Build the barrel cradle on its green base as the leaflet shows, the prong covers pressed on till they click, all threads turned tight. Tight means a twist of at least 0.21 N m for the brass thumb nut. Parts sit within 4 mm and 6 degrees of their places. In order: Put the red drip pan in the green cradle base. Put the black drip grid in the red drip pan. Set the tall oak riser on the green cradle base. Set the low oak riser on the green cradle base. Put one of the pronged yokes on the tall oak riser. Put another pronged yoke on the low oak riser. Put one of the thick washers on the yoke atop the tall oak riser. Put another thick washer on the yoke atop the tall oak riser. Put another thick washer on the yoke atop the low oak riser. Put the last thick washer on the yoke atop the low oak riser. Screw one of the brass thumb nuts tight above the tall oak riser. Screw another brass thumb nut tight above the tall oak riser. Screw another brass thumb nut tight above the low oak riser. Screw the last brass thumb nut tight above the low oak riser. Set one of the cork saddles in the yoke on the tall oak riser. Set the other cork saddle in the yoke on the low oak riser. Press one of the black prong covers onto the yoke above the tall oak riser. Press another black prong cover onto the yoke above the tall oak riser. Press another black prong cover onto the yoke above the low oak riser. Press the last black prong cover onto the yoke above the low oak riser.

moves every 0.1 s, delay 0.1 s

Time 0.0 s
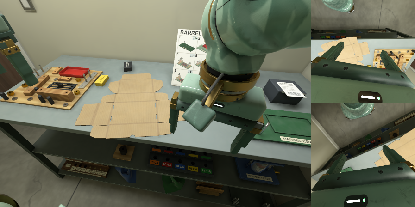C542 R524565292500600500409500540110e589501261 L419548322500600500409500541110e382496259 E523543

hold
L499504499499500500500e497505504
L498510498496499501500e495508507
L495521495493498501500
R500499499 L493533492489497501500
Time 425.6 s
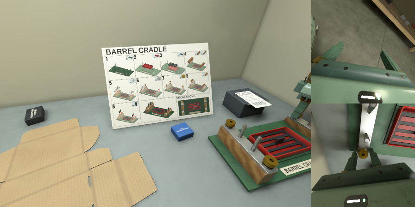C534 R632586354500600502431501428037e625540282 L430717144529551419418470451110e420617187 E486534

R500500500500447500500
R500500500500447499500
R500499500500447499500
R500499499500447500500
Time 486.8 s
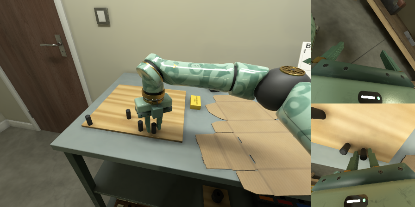C534 R498593343499600500595501532028e566538317 L430718144530551419418470451110e420617188 E486534

hold
R501499499500501500472
hold
R500500499500500500500
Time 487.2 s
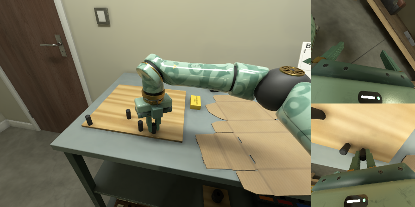C534 R498593343499600500595501531017e567538317 L430718144529551419418470451110e420617188 E486534

R500500500
hold
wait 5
R500495499
R499487500
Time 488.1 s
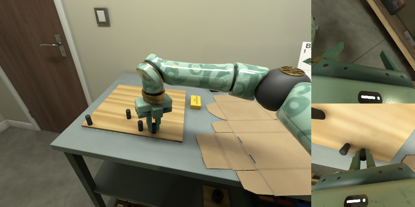C534 R498593343499600500595501532017e567538316 L430718144530551419418470451110e420617188 E486534

R499471500
R500454500
R503443500
R507442499
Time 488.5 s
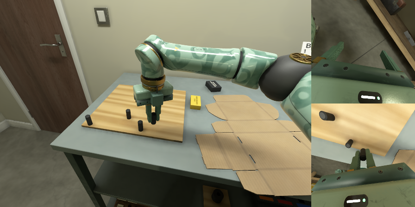C534 R499576343499600500595501532017e566528315 L430718144529551419418470451110e420617188 E486534

R517451501
R531463502
R546478504500501500500
R558490504
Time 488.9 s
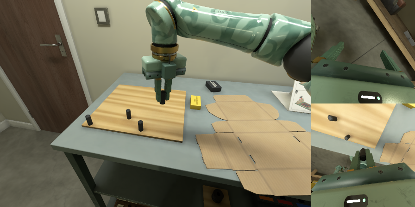C534 R511559344498600501595501531017e575518311 L431718144530551419418470451110e420617188 E486534

R565497505500501500500
R567499505499502499500
R568499505
R568499505500501499500
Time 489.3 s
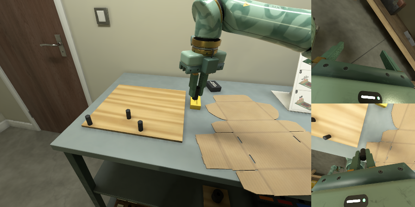C534 R538558346498600500596501530017e596519303 L430718144530551419418470451110e420617188 E486534

R569499505500501499500
R568499505500501499500
R567499505500502499500
R568499506
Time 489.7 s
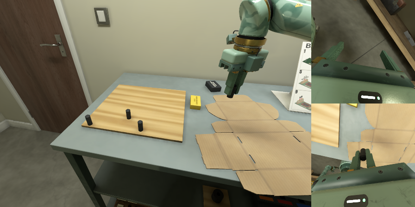C534 R567558348498600501596501528017e611521293 L430718144530551419418470451110e420617188 E486534

R569499506500502499500
R568500505
R568500505500501499500
R568499506500501499500
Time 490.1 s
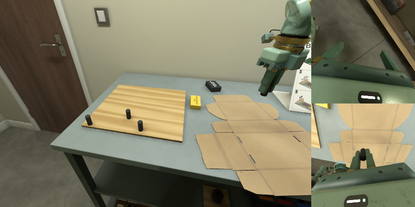C534 R595558351498600501597502526017e620524285 L430718144530551419418470451110e420617188 E486534

R564499506500502499500
R556499504
R544499503
R529499502
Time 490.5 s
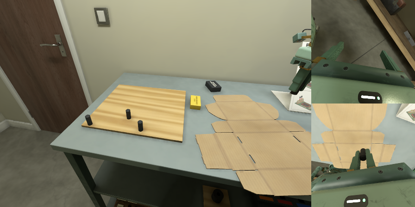C534 R619558352498600501597502524017e621524283 L430718144529551419418470451110e420617188 E486534

R516499502
R507499501
hold
hold
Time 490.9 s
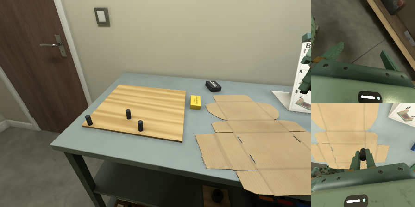C534 R623558353499600501597501524017e621524283 L430718144529551419418470451110e420617188 E486534

hold
B501497496
B502488485
B504475470
B506463455
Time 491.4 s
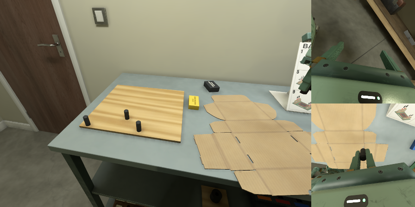C534 R623557353500600501597500524017e625523282 L431718145530551419418470451110e423617190 E486534

B508453443
B508445433
B508441429
B508441429
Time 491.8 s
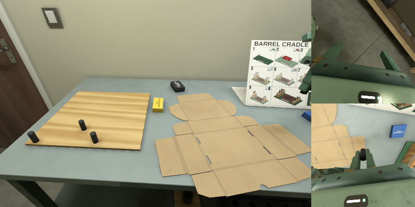C534 R623558353499600501597501524017e626524281 L431718144530551419418470451110e423617191 E486534

B508443431
B508449438
B507458449
B505469463
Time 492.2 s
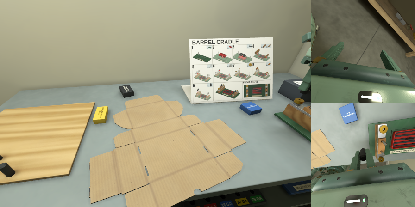C534 R623558353499600501597501524017e624524282 L430718144529551419418469451110e422617190 E486534

B503483479
hold
hold
R498498500500500499500
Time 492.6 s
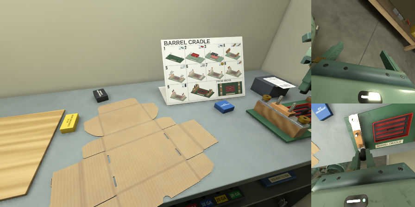C534 R623558353499600501597501524017e621524283 L430718144529551419418469451110e420617188 E486534

hold
hold
hold
hold
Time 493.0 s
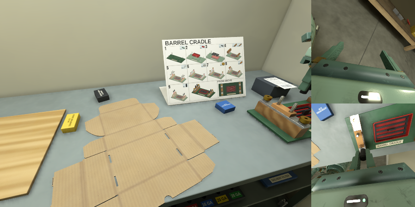C534 R623558353500600501597500524017e621523283 L430718144529551419418470451110e420617188 E486534

R499502499
R498505497
R496509495
R496511495
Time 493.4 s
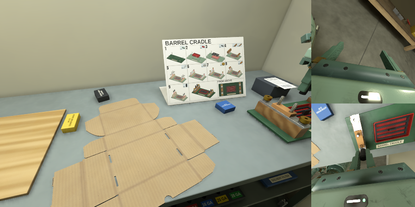C534 R622559352500600501597500524017e622525282 L430718144529551419418470451110e420617188 E486534

R496509496
R497506497
hold
hold
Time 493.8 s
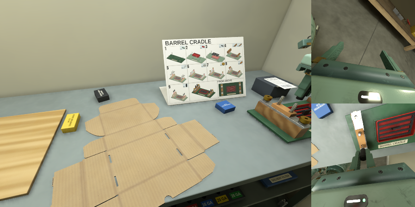C534 R621563351500600501597500524017e624527281 L430718144529551419418470451110e420617188 E486534

hold
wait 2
R500501499
R500503499
R500505499
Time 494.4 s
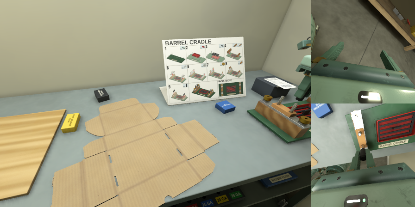C534 R621563351500600501597500524017e624528280 L430718144529551419418470451110e420617188 E486534

R500505499
R499505499
R499505500
R500506500
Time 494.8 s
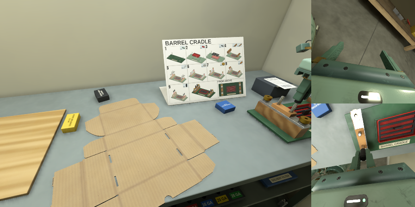C534 R620566351500600501597500524017e625529280 L430718144529551419418470451110e420617188 E486534

R501506500
R500505499
R500505500
R500505500
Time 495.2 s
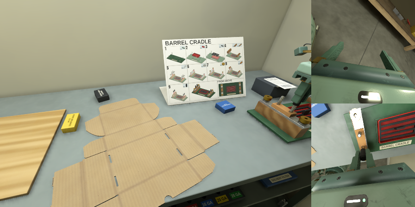C534 R621568351500600501597500524017e625530280 L430718144529551419418470451110e420617188 E486534

R500506500
R500506499
R500505500
R500505500
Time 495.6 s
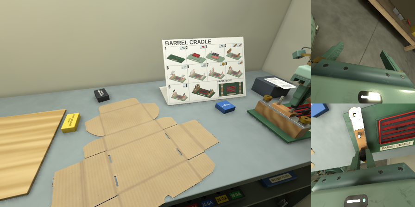C534 R621571351500600501597500524017e625531280 L430718144529551419418470451110e420617188 E486534

R500505500
R500506500
R500506500
R500506500
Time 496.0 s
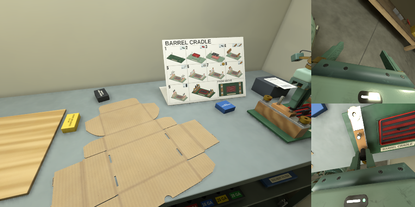C534 R621574351500600501597500524017e626532280 L430718144529551419418470451110e420617188 E486534

R500505500
R500505500
R500503500
hold
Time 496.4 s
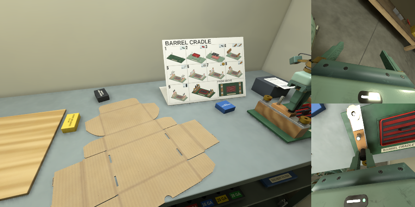C534 R621575351500600501597500524017e626533279 L430718145529551419418470451110e420617188 E486534

hold
R500502500
R500503500
R500505500
R500507500
R500508500
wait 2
R500510500
R500511500
R500512500
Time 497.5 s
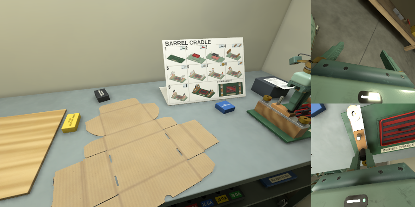C534 R621575352500600502597500524017e626533280 L431718145530551419418470451110e421618189 E486534

R500513500
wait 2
R500514500
R500515500
R500515500
R500515500
hold
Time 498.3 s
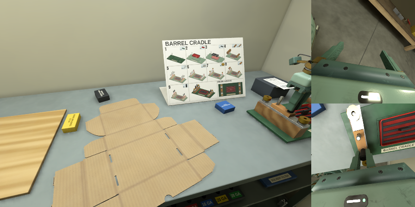C534 R621576352500600502597500524017e627534280 L431718145530551419418470451110e421618189 E486534

hold
R500508500499500500500
R500503500500500500500
R499500500
R499498500
hold
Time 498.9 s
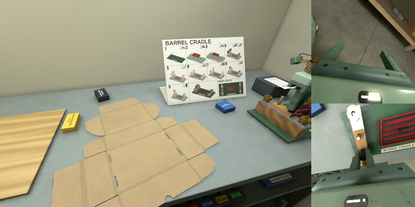C534 R621575351500600502597500524017e626534278 L430718144529551419418470451110e420617188 E486534

hold
R500499499
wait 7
R500499499500500500512
hold
hold
hold
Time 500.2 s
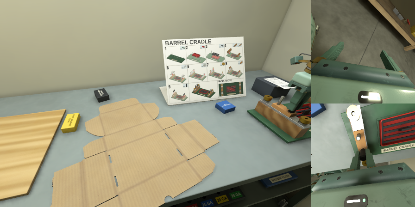C534 R621576351499600502597500524017e627534278 L430718144529551419418470451110e420617188 E486534

hold
hold
hold
hold
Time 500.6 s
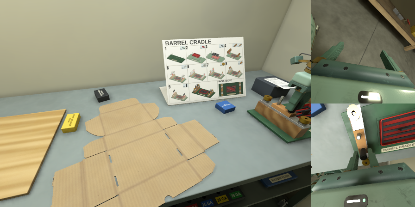C534 R621575351500600502597500524029e627534278 L430718144529551419418470451110e420617188 E486534

hold
hold
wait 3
R500494500
R500485500
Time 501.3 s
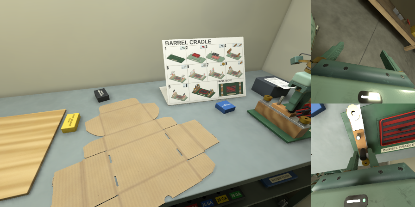C534 R621575351500600502597500524029e627533278 L430718144529551419418470451110e420617188 E486534

R500474500
R499465500
R493468499
R484479498
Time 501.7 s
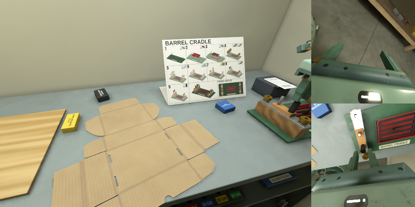C534 R620562351499600502597500524029e625528280 L430718144529551419418470451110e420617188 E486534

R467490496
R450496494500499500500
R437498492
R431499491499499500500
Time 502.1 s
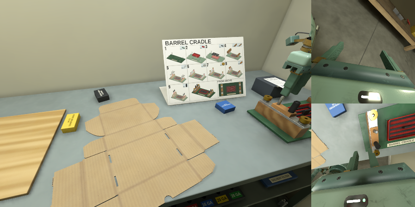C534 R601560348500600502597499525029e623527282 L430718144529551419418470451110e420617188 E486534

R429500491
R429500492499498501500
R428500491
R428499491500499501500
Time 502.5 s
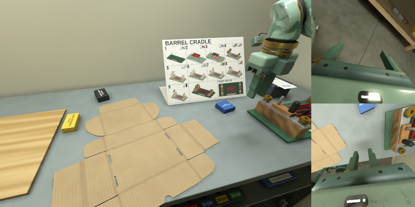C534 R571559345500600501596499527029e615524290 L430718144529551419418470451110e420617188 E486534

R428499491500499501500e468491526
R429500492e462490527
R428500491500499501500
R428500491500499501500
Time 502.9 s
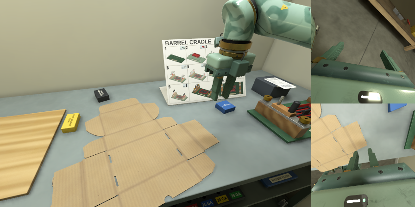C534 R541559341500600501596499528029e600520301 L430718144529551419418470451110e420617188 E486534

R428499491500498501500
R428499491
R428499492500499501500
R428500492499499501500
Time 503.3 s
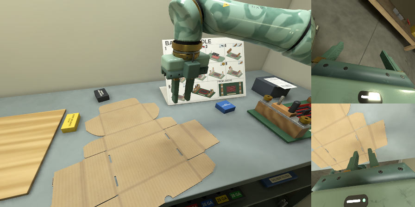C534 R511559338500600501595500530029e577518310 L430718144529551419418470451110e420617188 E486534

R433500492
R440499492500499501500
R454499494
R470500496
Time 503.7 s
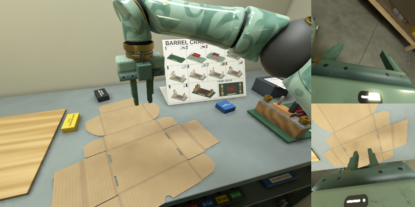C534 R487558335500600500595500531029e554517311 L431718144530551419418470451110e420617188 E486534

R484501499
R494500500
hold
hold
